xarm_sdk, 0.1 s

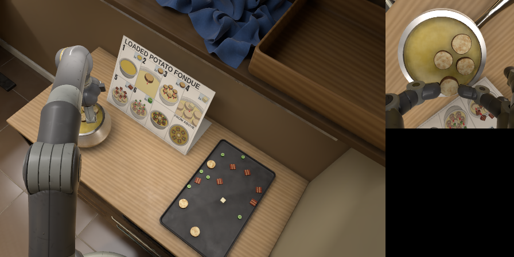R 444 541 926, 2 4 -100, 47 88 5, 26, tips 0 -26 158, 30 100 174, 0 23 160, -30 100 174. Base. Camera 285 -141 1923, 36 35 -87, 79 -61 8
arm.set_servo_cartesian([443.6, 541.3, 925.8, 177.2, 0.1, 152.2])
arm.set_gripper_position(144)
arm.move_thumb(0.0, -26.4, 157.8)
arm.move_index(30.3, 100.2, 173.6)
arm.move_middle(0.0, 22.8, 159.8)
arm.move_ring(-30.3, 100.0, 174.0)
base.move(0.0, 0.0, 0.0)

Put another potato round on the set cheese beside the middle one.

arm.set_servo_cartesian([444.0, 540.3, 915.6, 177.2, 0.1, 152.2])
arm.set_gripper_position(62)
arm.move_thumb(0.0, -22.9, 156.6)
arm.move_index(30.3, 100.6, 173.5)
arm.move_middle(0.0, 17.8, 157.9)
arm.move_ring(-30.3, 99.7, 174.2)
base.move(0.1, 0.0, 0.0)
